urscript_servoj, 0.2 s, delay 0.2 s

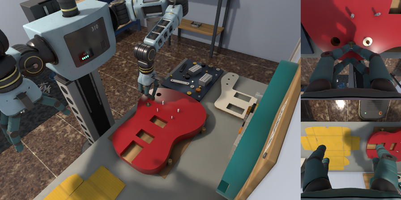R joints 0 108 28 113 -61 107 122, 354 -361 321, 0 0 -100, 0 100 0, 112, tips 19 -66 131, 19 66 131, -19 66 131, -19 -66 131. L joints 99 36 -110 127 -93 74 -1, 337 83 68, 0 0 -100, -1 -100 0, 1, tips 19 9 131, 19 -8 131, -19 -7 130, -19 4 131. Torso joints 678. Base. Camera 777 -415 684, -47 53 -71, 80 60 -7
servoj([-0.0072, 1.8823, 0.4974, 1.9785, -1.0704, 1.8637, 2.1349]) # right
rq_move(0) # right
set_thumb([0.019, -0.066, 0.131]) # right
set_index([0.019, 0.066, 0.131]) # right
set_middle([-0.019, 0.066, 0.131]) # right
set_ring([-0.019, -0.066, 0.131]) # right
servoj([1.7360, 0.6297, -1.9195, 2.2140, -1.6160, 1.2869, -0.0123]) # left
rq_move(253) # left
set_thumb([0.019, 0.009, 0.131]) # left
set_index([0.019, -0.008, 0.131]) # left
set_middle([-0.019, -0.007, 0.130]) # left
set_ring([-0.019, 0.004, 0.131]) # left
set_torso([0.678])
set_base([0.000, 0.000, 0.0000])

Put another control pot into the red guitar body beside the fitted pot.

servoj([1.7198, 0.6243, -1.9331, 2.2088, -1.6406, 1.2752, -0.0067]) # left
rq_move(255) # left
set_thumb([0.019, 0.003, 0.128]) # left
set_index([0.019, 0.004, 0.125]) # left
set_middle([-0.019, 0.003, 0.126]) # left
set_ring([-0.019, -0.007, 0.125]) # left
set_base([0.000, 0.000, -0.0001])
